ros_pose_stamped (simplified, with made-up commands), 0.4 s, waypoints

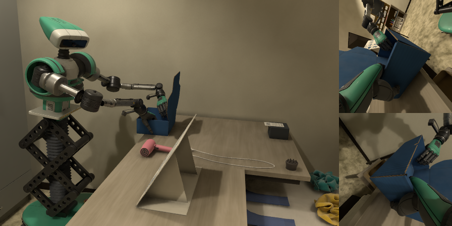R 535 120 821, 46 -11 -88, -1 99 -13, 5, tips 14 36 124, 20 56 124, 4 56 125, -12 55 121, -27 54 109. L 557 407 846, 49 -14 -86, 5 99 -12, 14, tips 16 -45 121, 21 -75 125, 4 -74 124, -12 -72 121, -28 -76 109. Base. Camera 985 -1706 1462, -18 95 -27, 98 19 3
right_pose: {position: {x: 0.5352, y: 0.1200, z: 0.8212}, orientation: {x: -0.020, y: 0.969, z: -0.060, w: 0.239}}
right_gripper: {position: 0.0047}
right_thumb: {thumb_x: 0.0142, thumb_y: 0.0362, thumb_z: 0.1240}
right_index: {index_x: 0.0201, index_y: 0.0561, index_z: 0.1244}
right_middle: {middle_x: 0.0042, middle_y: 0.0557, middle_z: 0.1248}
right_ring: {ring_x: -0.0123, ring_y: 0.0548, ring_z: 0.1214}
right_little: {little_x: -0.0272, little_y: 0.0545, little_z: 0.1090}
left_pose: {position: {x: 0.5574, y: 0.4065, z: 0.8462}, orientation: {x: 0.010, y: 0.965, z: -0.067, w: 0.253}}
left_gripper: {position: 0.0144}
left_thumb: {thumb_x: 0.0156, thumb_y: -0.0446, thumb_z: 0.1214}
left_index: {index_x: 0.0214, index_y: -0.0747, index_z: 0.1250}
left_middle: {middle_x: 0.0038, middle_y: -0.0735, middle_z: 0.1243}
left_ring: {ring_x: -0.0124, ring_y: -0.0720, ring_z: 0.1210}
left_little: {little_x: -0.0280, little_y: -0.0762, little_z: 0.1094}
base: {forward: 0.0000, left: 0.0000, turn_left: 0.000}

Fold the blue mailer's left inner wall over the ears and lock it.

right_pose: {position: {x: 0.5361, y: 0.1176, z: 0.8093}, orientation: {x: -0.019, y: 0.966, z: -0.066, w: 0.249}}
right_gripper: {position: 0.0000}
right_thumb: {thumb_x: 0.0167, thumb_y: 0.0528, thumb_z: 0.1182}
right_index: {index_x: 0.0206, index_y: 0.0489, index_z: 0.1213}
right_middle: {middle_x: 0.0046, middle_y: 0.0507, middle_z: 0.1228}
right_ring: {ring_x: -0.0118, ring_y: 0.0535, ring_z: 0.1208}
right_little: {little_x: -0.0272, little_y: 0.0549, little_z: 0.1090}
left_pose: {position: {x: 0.5585, y: 0.4021, z: 0.8458}, orientation: {x: -0.004, y: 0.968, z: -0.003, w: 0.252}}
left_gripper: {position: 0.0185}
left_thumb: {thumb_x: 0.0154, thumb_y: -0.0421, thumb_z: 0.1215}
left_index: {index_x: 0.0211, index_y: -0.0775, index_z: 0.1249}
left_middle: {middle_x: 0.0038, middle_y: -0.0762, middle_z: 0.1242}
left_ring: {ring_x: -0.0125, ring_y: -0.0745, ring_z: 0.1212}
left_little: {little_x: -0.0280, little_y: -0.0787, little_z: 0.1094}
base: {forward: -0.0001, left: -0.0001, turn_left: 0.000}
